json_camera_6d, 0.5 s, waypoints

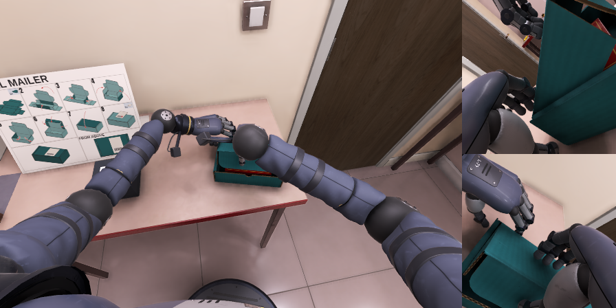R 35 -8 669, 1 54 84, 10 -84 53, 56, tips 15 9 124, 21 80 126, 4 80 125, -13 81 121, -27 83 109. L -26 -47 793, 40 36 84, -90 30 30, 52, tips 15 -14 125, 21 -80 126, 4 -80 125, -12 -81 122, -27 -83 109. Base. Head 9 54. Camera 662, 0 -58 -81
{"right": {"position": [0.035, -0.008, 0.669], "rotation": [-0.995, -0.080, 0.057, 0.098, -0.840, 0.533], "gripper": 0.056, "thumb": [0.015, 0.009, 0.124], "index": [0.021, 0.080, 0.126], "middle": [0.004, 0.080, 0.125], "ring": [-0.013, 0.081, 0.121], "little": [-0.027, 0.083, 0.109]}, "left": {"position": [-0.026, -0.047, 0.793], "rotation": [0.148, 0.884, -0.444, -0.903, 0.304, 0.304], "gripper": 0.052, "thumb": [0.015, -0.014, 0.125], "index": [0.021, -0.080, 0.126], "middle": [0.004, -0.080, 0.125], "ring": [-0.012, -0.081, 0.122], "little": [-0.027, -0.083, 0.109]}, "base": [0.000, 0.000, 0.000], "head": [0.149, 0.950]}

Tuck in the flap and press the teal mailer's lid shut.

{"right": {"position": [0.036, 0.008, 0.687], "rotation": [-0.994, -0.082, 0.065, 0.100, -0.934, 0.343], "gripper": 0.037, "thumb": [0.017, 0.020, 0.123], "index": [0.021, 0.080, 0.126], "middle": [0.004, 0.080, 0.125], "ring": [-0.013, 0.081, 0.121], "little": [-0.027, 0.083, 0.109]}, "left": {"position": [-0.026, -0.046, 0.793], "rotation": [0.145, 0.884, -0.444, -0.903, 0.302, 0.305], "gripper": 0.052, "thumb": [0.015, -0.014, 0.125], "index": [0.022, -0.080, 0.125], "middle": [0.004, -0.081, 0.125], "ring": [-0.012, -0.081, 0.122], "little": [-0.027, -0.083, 0.109]}, "base": [0.000, 0.000, 0.000], "head": [0.149, 0.950]}
